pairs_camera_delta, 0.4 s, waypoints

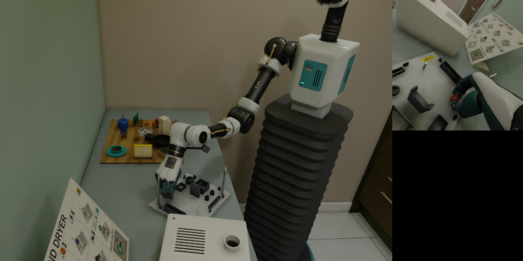R -91 227 1092, -9 88 47, -34 42 -84, 11, tips 15 34 124, 23 61 125, 6 59 125, -10 43 56, -22 42 51. Base. Camera 761, 8 -87 -48

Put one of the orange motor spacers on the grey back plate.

position x=-1 y=+8 z=+4 grip=-11 thumb thumb_x=+1 thumb_y=+16 thumb_z=-5 index index_x=-1 index_y=-8 index_z=-3 middle middle_x=+0 middle_y=-8 middle_z=-4 ring ring_x=+0 ring_y=+0 ring_z=+0 little little_x=+0 little_y=+0 little_z=+0 | base forward=+0 left=+0 turn_left=+0.0
